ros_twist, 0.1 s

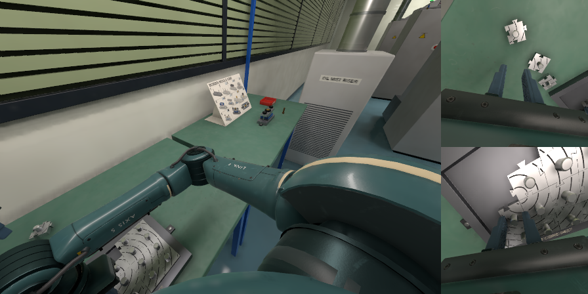R 300 101 40, -1 0 -100, 3 -100 0, 28. L 580 262 110, 0 0 -100, -64 -77 0, 28. Base. Camera 96 -56 495, 62 -52 -59, -64 -77 0

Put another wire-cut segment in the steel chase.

right_twist: {linear: {x: 0.000, y: 0.000, z: 0.000}, angular: {x: 0.00, y: 0.00, z: 0.00}}
right_gripper: {position: 0.028}
left_twist: {linear: {x: 0.000, y: 0.000, z: 0.000}, angular: {x: 0.00, y: 0.00, z: 0.00}}
left_gripper: {position: 0.028}
cmd_vel: {linear: {x: 0.000, y: 0.000}, angular: {z: 0.00}}
